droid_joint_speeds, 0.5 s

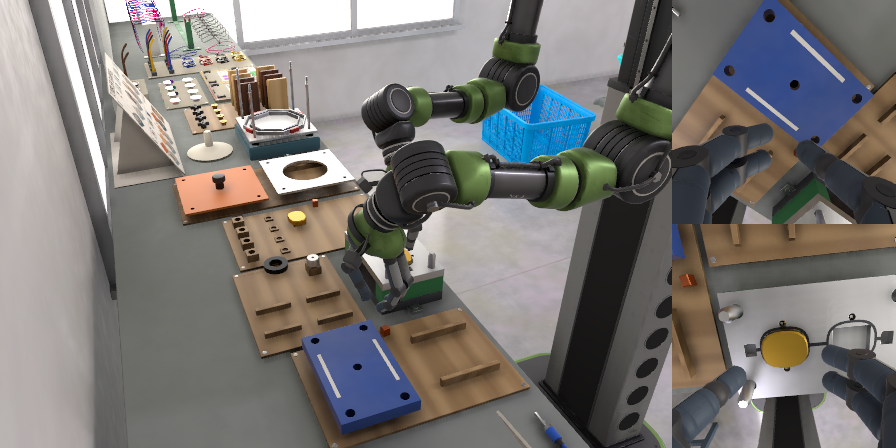R joints -17 2 99 38 -88 111, 457 -33 131, 0 0 -100, -1 -100 0, 59, tips 0 -38 145, 12 37 147, -12 37 147. L joints 1 15 89 33 -80 125, 597 170 166, 0 0 -100, 58 -82 0, 18, tips 0 18 145, 12 -17 146, -12 -17 146. Torso joints 784. Base. Camera 884 830 737, -28 -81 -52, -94 34 -3

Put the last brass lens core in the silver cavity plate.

[0.00, 0.01, 0.05, 0.00, -0.05, 0.02, 0.53, 0.000, 0.000, 0.000, 0.000, 0.000, 0.000, 0.000, 0.000, 0.000, 0.00, 0.00, 0.00, 0.00, 0.00, 0.00, 0.85, 0.000, 0.000, 0.000, 0.000, 0.000, 0.000, 0.000, 0.000, 0.000, 0.000, 0.000, 0.000, 0.000]
